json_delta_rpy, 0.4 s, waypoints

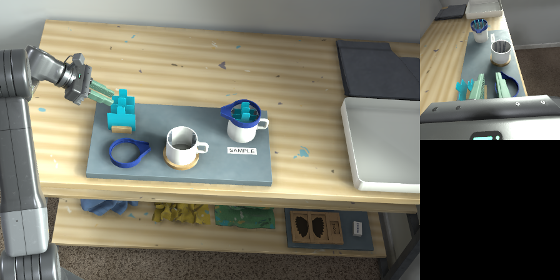R 602 167 218, 40 -72 -56, -88 -48 1, 22. Base. Camera -317 -524 1512, 57 23 -79, 47 -88 9

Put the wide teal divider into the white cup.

{"arm": {"position": {"x": 22.3, "y": 34.6, "z": -32.0}, "rotation": {"roll": 0.2, "pitch": -0.3, "yaw": -0.3}}, "base": {"forward": 0.0, "left": -0.4, "turn_left": 0.0}}
